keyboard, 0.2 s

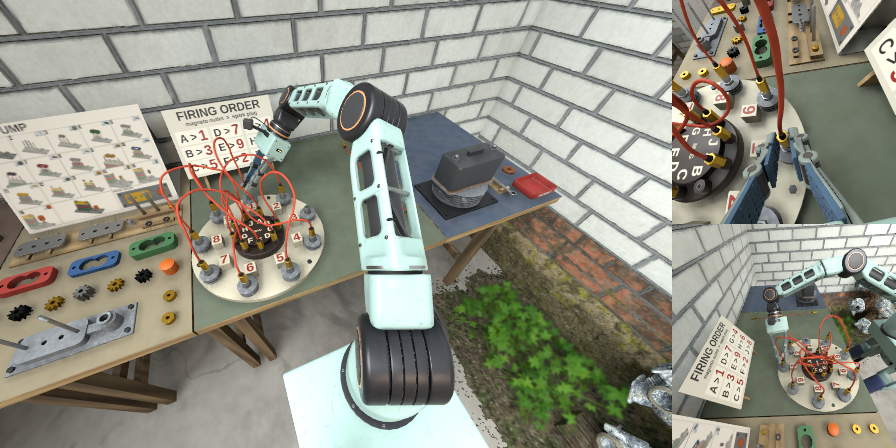R -274 499 588, -57 74 -37, -53 1 85, 16. Base. Camera 587, 0 76 65, 100 0 0

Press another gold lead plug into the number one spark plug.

> z15
